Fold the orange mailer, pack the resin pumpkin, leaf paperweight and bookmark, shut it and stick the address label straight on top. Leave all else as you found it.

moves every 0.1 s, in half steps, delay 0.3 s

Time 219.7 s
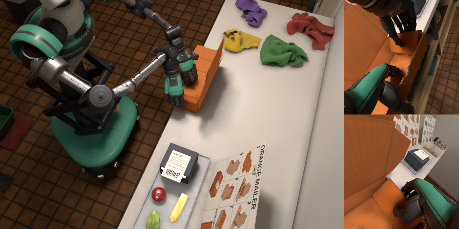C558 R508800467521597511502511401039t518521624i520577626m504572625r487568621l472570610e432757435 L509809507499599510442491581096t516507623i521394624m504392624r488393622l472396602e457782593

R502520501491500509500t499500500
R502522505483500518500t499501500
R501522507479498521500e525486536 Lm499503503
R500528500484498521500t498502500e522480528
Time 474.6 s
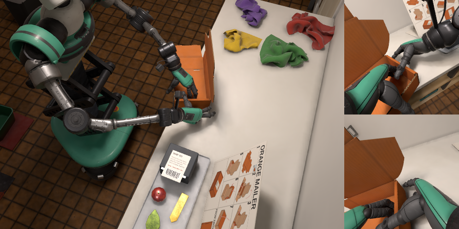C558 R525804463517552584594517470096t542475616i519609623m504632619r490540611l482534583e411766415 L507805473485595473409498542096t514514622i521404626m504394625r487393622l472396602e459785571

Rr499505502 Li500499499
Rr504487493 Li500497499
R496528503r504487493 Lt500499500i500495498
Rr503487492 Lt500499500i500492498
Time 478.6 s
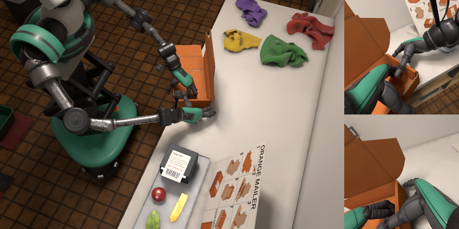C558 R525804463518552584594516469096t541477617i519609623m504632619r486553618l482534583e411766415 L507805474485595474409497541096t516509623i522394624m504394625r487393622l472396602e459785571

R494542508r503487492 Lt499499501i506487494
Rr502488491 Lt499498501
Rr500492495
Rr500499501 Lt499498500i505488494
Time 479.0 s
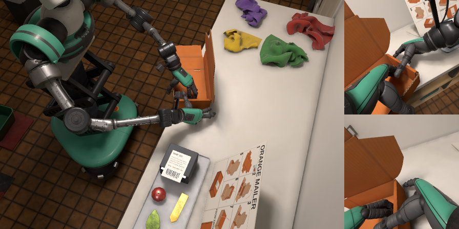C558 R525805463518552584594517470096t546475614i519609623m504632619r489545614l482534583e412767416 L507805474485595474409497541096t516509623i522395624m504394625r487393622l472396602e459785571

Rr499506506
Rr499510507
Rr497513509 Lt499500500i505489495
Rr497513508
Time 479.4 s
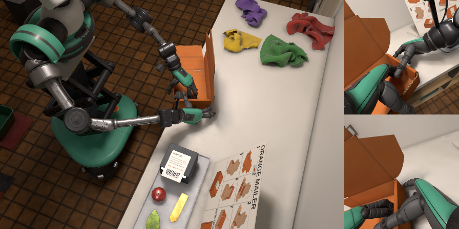C558 R525805463517551584594518470096t546475615i519609623m504632619r490537608l482534583e412767416 L507805474485595474409497541096t516508623i522393624m504394625r487393622l472396602e459785571

R505504498500500500500r497513508 L505504498500500500500i505489495
Rr499514507
Rr501509505 Li504492496
Li502496498
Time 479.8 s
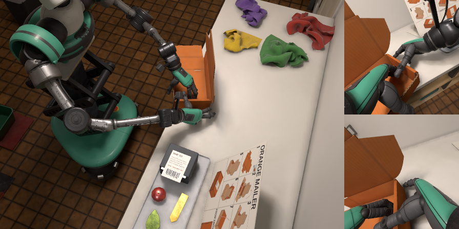C558 R525805463517552584594519470096t546476615i519609623m504632619r488546614l482534583e412767416 L507805474485595474409497541096t515509623i522393624m504394625r487393622l472396602e459785571

Li501497499
Li501499499
R497522505 L502502496i501500500
R494544513502496490500 L503502493499506502500t500499500i501502501
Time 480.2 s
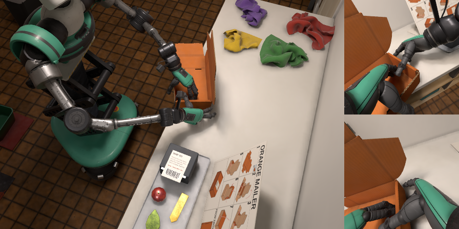C558 R526803462517552584593520469096t536477618i519609623m504632619r488555619l482534583e412765415 L508805474486596474408497540096t515509623i523387621m504394625r487393622l472396602e459785571

R492564518501494487500 L502502490496508503500i500503502
R489566519 Li501504502
R490560517501496494500 Li504504502
L503504493i505503501
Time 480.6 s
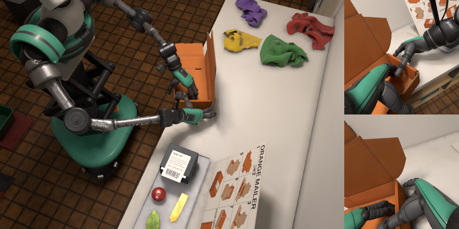C558 R526804462518551584594517469096t543476616i519609623m504632619r489555619l482534583e412766416 L508805474485595474409497541096t515508623i521388622m504394625r487393622l472396602e459785571

Li505504501
Li505503501
Li506502501
Li506502501
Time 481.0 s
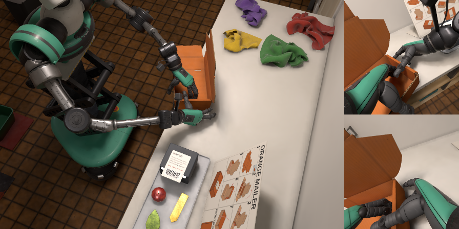C558 R526806463518551584594517470096t553475612i519609623m504632619r489555619l482534583e412768417 L508805473485595473409498542096t515508623i519393623m504394625r487393622l472396602e459785571

hold
Li506502501
Li506503501
Li506504501
Li505505501
Li504505502
Li504506502
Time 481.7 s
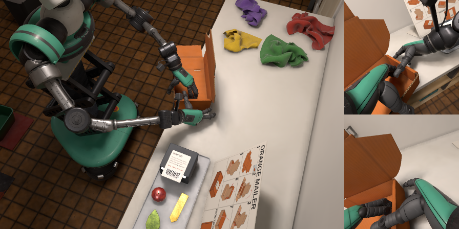C558 R526806463518551584594518470096t553475612i519609623m504632619r489555619l482534583e412768417 L508805474485595473409498542096t516509623i521397625m504394625r487393622l472396602e459785571

R493548515 Li503505502
R493538515 L504504495i503501500
R492526512
R493516510 L504504497i502497499
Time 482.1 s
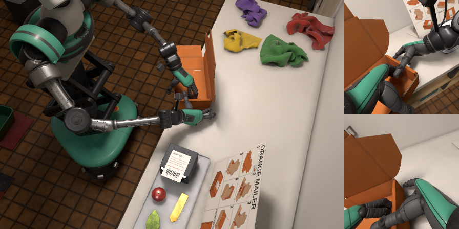C558 R526806463518550584594518470096t553475612i519609623m504632619r489556619l482534583e412768417 L508805473485595473409498542095t515509623i522404627m504394625r487393622l472396602e459785571

R496504509500496491500 L503502499i501497499
R497496507 Li501496499
R497492507 L504502500
R496496505t483503503r501498500 Li500496499
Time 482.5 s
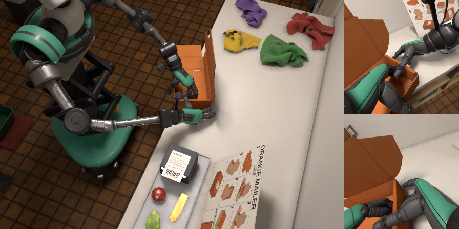C558 R525805463517551584594518470096t548477615i519609623m504632619r488558621l482534583e411767416 L508805473485595473410498543094t516509623i523405627m504394625r487393622l472396602e459785571

Rt488501502r501496499 L504502502
R497504507t489499501 L503502499i500497499
R498506510t488497500 L504504497i500498500
R497506512t487497499 L504504495t497499500i500498500
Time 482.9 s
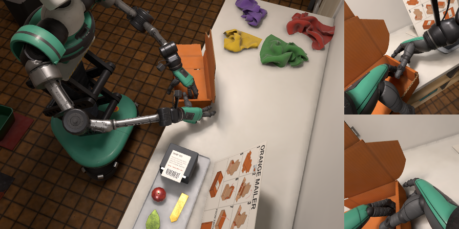C558 R525802463518552584594516470096t536481620i519609623m504632619r488560622l482534583e411766415 L508805473484595473410497543095t517509623i522404626m504394625r487393622l472396602e459785571

R496506514 L503504495i500498500
hold
hold
R498510510 Lt498499500
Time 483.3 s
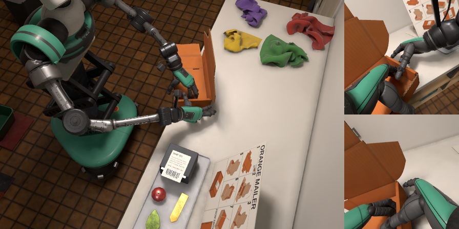C558 R525802463519552584594515470096t533480619i519609623m504632619r488560621l482534583e410766415 L508804473485595473410497543094t516509623i520405627m504394625r487393622l472396602e459785571

Li503496499
hold
Li503495499
Li504495499
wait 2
Li504496500
hold
Lt499499500i504497500
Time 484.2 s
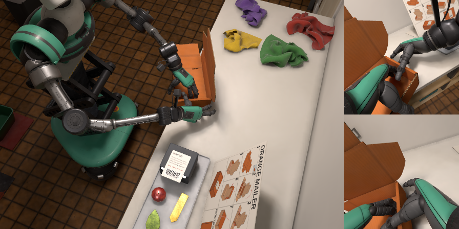C558 R525802464518552584594515470096t532478618i519609623m504632619r488560621l482534583e410766415 L508804473485595473409497542094t515508623i520405626m504394625r487393622l472396602e459785571

Li505496499
hold
Li505495499
R497510507
R497512505 L502504496
R496514503 L501504498
R497516501
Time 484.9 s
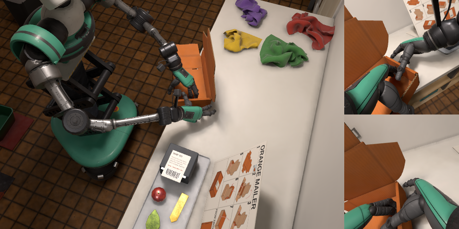C558 R525802464518552584594515470096t532478618i519609623m504632619r488560621l482534583e410766415 L508805473485595473409497542093t516508623i520406626m504394625r487393622l472396602e459785571

hold
R497516501
hold
Rr500496499
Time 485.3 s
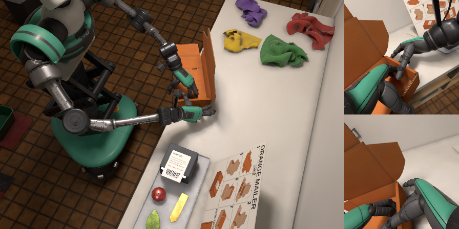C558 R525802464518551584594515470096t533478618i519609623m504632619r488559621l482534583e410767415 L508805473485595473409497542094t516508623i521405626m504394625r487393622l472396602e459785571

Rt488502502r500495498
Ri504507497r500490496
Rr501486493 Lt497499500i503497499
Rr501486493
Rr502487492 Li502497500
Rr502487491 L501502498
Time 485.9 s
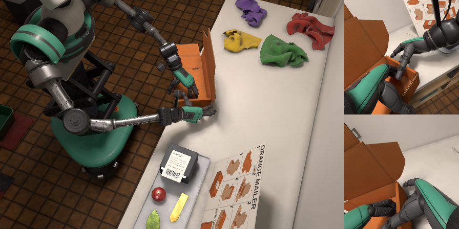C558 R526802464518551584594515470096t533477618i521612621m504632619r487556620l482534583e411767415 L508805473485595473409497542094t516508623i521405626m504394625r487393622l472396602e459785571

Rr502488491 Li502498500
Rr501489490 Li502499500
Rr502490490 Lt499500500i501498499
Li501498500
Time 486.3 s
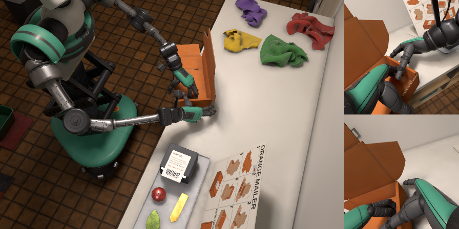C558 R525802464518551584594515471096t534477618i522616620m504632619r489542610l482534583e411767415 L508805473484595473409497542093t515508623i521405627m504394625r487393622l472396602e459785571

R496514498r501497494 Li500497499
Rr500500496 Lt501500500
Rr499500496
Rr500500496 Li500500501
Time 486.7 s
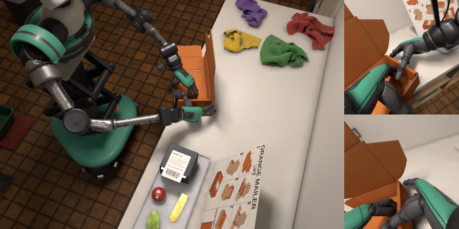C558 R525802464517551584594516471096t533478618i522616620m504632619r491530599l482534583e411767415 L508805473484595473410497543094t514508623i522404627m504394625r487393622l472396602e459785571

Rr500500495 Li499500501
Rr500500495 Lt501500501i499499500
Rr500500495 Lt501500500i500497498
Rr500500495 Li500493498
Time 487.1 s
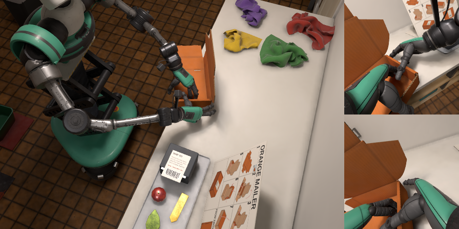C558 R525802464517551585595516471096t533478618i522616620m504632619r491530593l482534583e411767415 L508805473484595473410497543094t515508623i522404627m504394625r487393622l472396602e459785571

Rr500500495 Li500490497
Li500491497
Li501492497
Rr500500497 Li501492497
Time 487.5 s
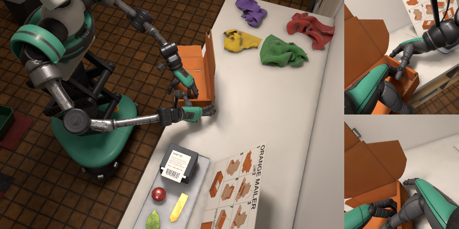C558 R525802464517551585594516471096t533478618i522616620m504632619r491530589l482534582e411767416 L508805473484595473410497543096t516509623i521402627m504394625r487393622l472396602e459785571

Li502491497
Rr500500498 Li502490497
Lt499499501i502491497
Li502493497
hold
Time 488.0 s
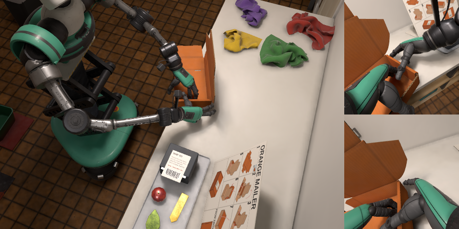C558 R525802464517551585595516471096t533478618i522616620m504632619r491531586l481533582e411767416 L508805473484595473410497543096t516508623i520397625m504394625r487393622l472396602e459785571

Lt499499500
Lt499498500i502496499
Lt499499500
Li503497499
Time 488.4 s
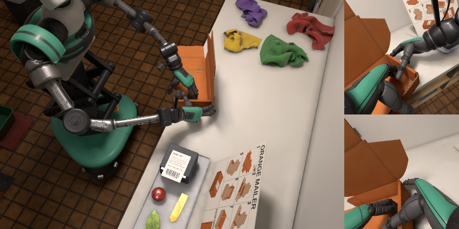C558 R525802464517551585595516471096t532478618i522616620m504632619r491531586l481533582e411767416 L508805473484595473410497543096t516509623i520392623m504394625r487393622l472396602e459785571

Li503498499
hold
Lt500499500i503499500
hold
hold
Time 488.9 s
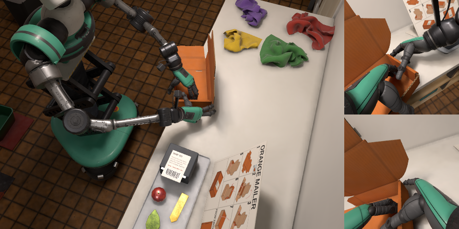C558 R525802464517550585595516471096t532478618i522616620m504632619r491531586l481533582e411767416 L508805473484595473410497543096t515509623i521392623m504394625r487393622l472396602e459785571

Li502500499
hold
hold
Li501503501
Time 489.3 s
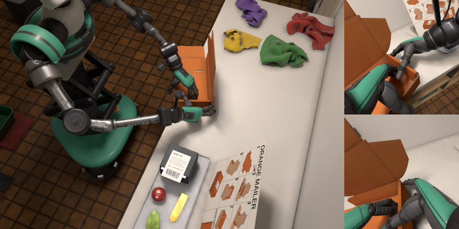C558 R525802464517550585595516471096t532478618i522616620m504632619r491531586l481533582e411767416 L508805473484595473410497543096t515508623i521393624m504394625r487393622l472396602e459785571

Li501506503
Li501508503
Li501507502
Li500503501
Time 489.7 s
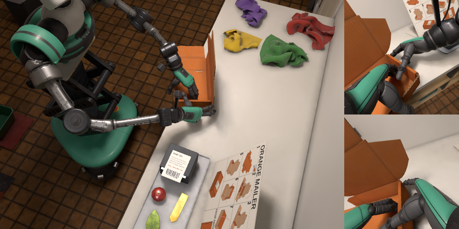C558 R525802464517550585595516471096t532478618i522616620m504632619r491531586l481533582e411767416 L508805473484595473410497543096t515509623i521394623m504394625r487393622l472396602e459785571

Li499495499
Li499493498
Lt500499500
Li500496499
Li500497499
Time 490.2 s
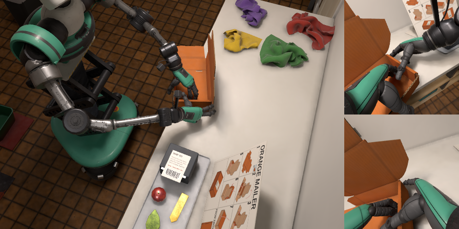C558 R525802464517550585595516471096t532478618i522616620m504632619r491531586l481533582e411767416 L508805473484595473410497543096t515509623i522400626m504394625r487393622l472396602e459785571

Li500497499
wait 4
Li501499499
hold
hold
Li501501501
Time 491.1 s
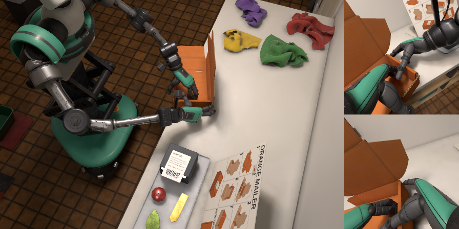C558 R525802464517550585595516471096t532478618i522616620m504632619r491531586l481533582e411767416 L508805473484595473410497543096t516508623i520394624m504394625r487393622l472396602e459785571

Li501503501
Li501505502
Li501506502
Li500499500
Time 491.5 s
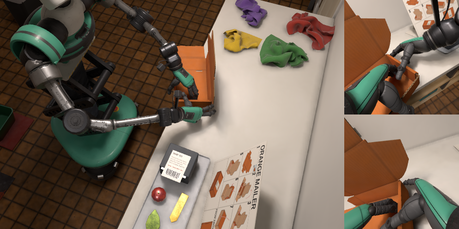C558 R525802464517550585595516471096t532478618i522616620m504632619r491531586l481533582e411767416 L508805473484595473410497543096t516509623i521394623m504394625r487393622l472396602e459785571

Li499496499
hold
Li500497499
hold
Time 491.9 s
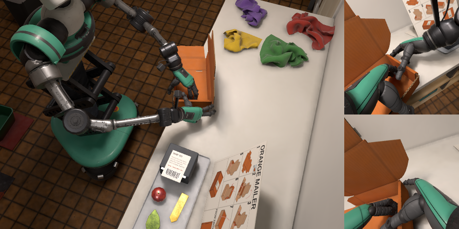C558 R525802464517550585595516471096t532478618i522616620m504632619r491531586l481533582e411767416 L508805473484595473410497543096t516509623i521398625m504394625r487393622l472396602e459785571

hold
hold
hold
Li501498499
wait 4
Li501499500
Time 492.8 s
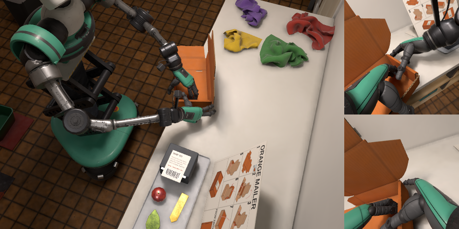C558 R525802464517550585595516471096t532478618i522616620m504632619r491531586l481533582e411767416 L508805473484595473410497543096t516509623i521394624m504394625r487393622l472396602e459785571

Li501501500
Li501502501
Li501503501
Li501504501
Li500504501
Li500499500
Li499496499
hold
Li500497499
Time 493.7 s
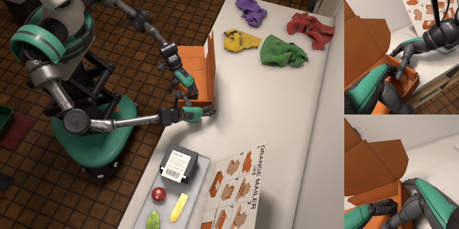C558 R525802464517550585595516471096t532478618i522616620m504632619r491531586l481533582e411767416 L508805473484595473410497543096t516509623i522399625m504394625r487393622l472396602e459785571

hold
hold
Li500498500
hold
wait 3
